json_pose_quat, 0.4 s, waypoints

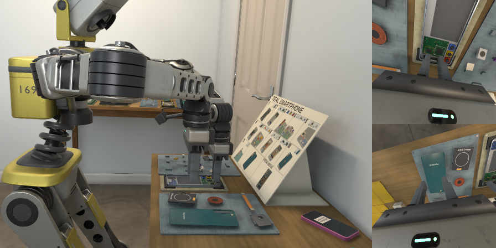R 374 -217 126, 0 0 -100, -6 100 0, 40. L 468 17 28, 0 0 -100, -5 100 0, 19. Base. Camera 308 -992 423, 5 97 -22, 100 -4 5
{"right": {"position": [0.374, -0.217, 0.126], "rotation": [0.000, -0.031, 1.000, -0.001], "gripper": 0.040}, "left": {"position": [0.468, 0.017, 0.028], "rotation": [0.001, -0.024, 1.000, 0.001], "gripper": 0.019}, "base": [0.000, 0.000, 0.000]}

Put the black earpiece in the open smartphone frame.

{"right": {"rotation": [0.001, -0.027, 1.000, -0.001]}, "left": {"position": [0.469, 0.016, 0.024], "rotation": [-0.017, -0.024, 1.000, 0.002], "gripper": 0.017}, "base": [0.000, 0.000, 0.001]}
